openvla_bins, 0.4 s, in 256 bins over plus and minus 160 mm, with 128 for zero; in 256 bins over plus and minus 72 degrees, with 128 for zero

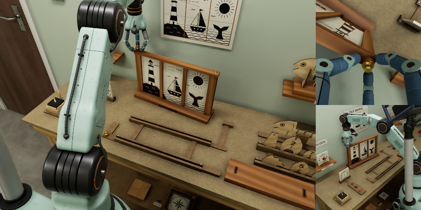R -91 -256 1030, 1 75 66, -88 -32 37, 29, tips 0 -23 147, 19 11 146, -20 11 147. Base. Camera 754, -1 -75 -66

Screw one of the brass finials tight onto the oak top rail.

128 128 128 128 69 75 48 128 130 128 127 128 129 130 127 129 128 128 128
